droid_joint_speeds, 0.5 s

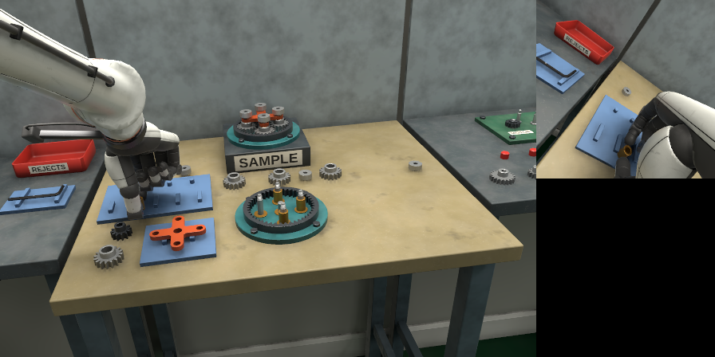R joints 10 8 113 14 26 -36, 650 -54 862, 2 0 -100, 100 4 2, 10, tips 24 44 155, 25 90 157, 9 61 105, -14 58 94, -30 56 85. Torso joints 363. Base. Camera -70 -291 1289, 88 1 -47, -2 -100 -6

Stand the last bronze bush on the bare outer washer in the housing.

[0.00, 0.00, 0.00, 0.00, 0.00, 0.00, 0.99, 0.000, 0.010, 0.000, 0.002, -0.013, 0.001, 0.000, 0.000, 0.000, 0.000, 0.000, 0.000, 0.000, 0.000, 0.000, 0.000, 0.000, 0.000, 0.000]
